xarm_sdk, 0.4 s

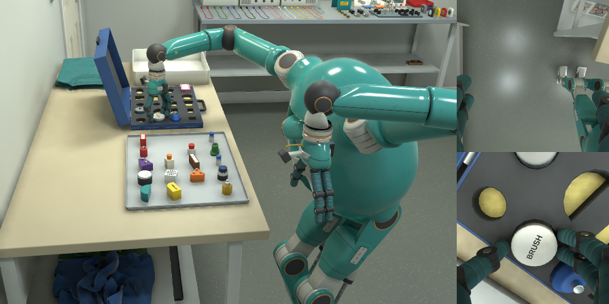R 488 -470 41, 1 0 -100, -81 -59 -1, 52, tips 0 -35 146, 12 34 147, -12 34 147. L 325 425 211, 1 0 -100, 0 -100 0, 126, tips 0 75 145, 12 -74 147, -12 -74 147. Base. Camera 812 1285 827, -29 -84 -46, -95 31 4
right.set_servo_cartesian([488.4, -470.2, 41.4, -179.6, -0.3, -53.8])
right.set_gripper_position(348)
right.move_thumb(0.0, -34.7, 145.7)
right.move_index(11.5, 34.2, 146.7)
right.move_middle(-11.5, 33.9, 146.7)
left.set_servo_cartesian([325.2, 424.9, 211.4, -180.0, -0.4, 0.1])
left.set_gripper_position(850)
left.move_thumb(0.0, 75.1, 145.4)
left.move_index(11.5, -74.1, 146.5)
left.move_middle(-11.5, -74.1, 146.5)
base.move(0.0, 0.0, 0.0)

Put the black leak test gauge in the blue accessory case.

right.set_servo_cartesian([488.7, -469.3, 53.4, -179.7, -0.3, -53.8])
right.set_gripper_position(373)
right.move_thumb(0.0, -37.3, 145.7)
right.move_index(11.5, 36.7, 146.8)
right.move_middle(-11.5, 35.5, 146.7)
left.set_servo_cartesian([325.4, 425.0, 211.4, -180.0, -0.4, 0.1])
base.move(0.0, -0.1, 0.0)
